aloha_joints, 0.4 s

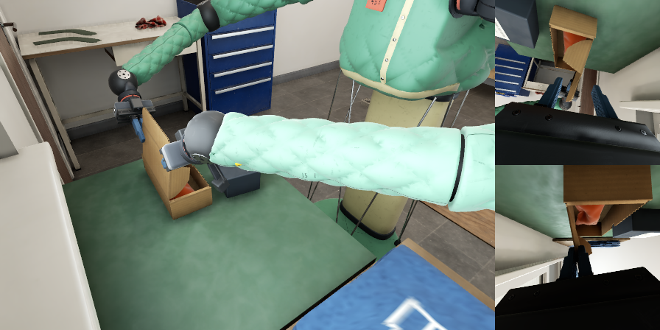R joints 53 57 -70 89 132 -54 -95, 796 -282 891, 6 86 -50, -98 -4 -19, 6. L joints 79 38 -94 99 111 -39 -46, 790 -20 969, 3 -75 -66, 100 1 4, 56. Torso joints 747. Base. Camera 973 515 1374, -45 -65 -61, -83 56 1
[1.371, 0.671, -1.644, 1.723, 1.930, -0.681, -0.811, 0.51, 0.928, 0.998, -1.216, 1.559, 2.299, -0.945, -1.663, 0.06, 0.747, 0.000, 0.000, 0.000]

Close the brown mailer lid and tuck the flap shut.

[1.589, 0.526, -1.835, 1.776, 1.665, -0.764, -0.414, 0.51, 0.835, 1.052, -1.166, 1.664, 2.273, -0.759, -1.894, 0.00, 0.747, 0.000, 0.000, 0.000]
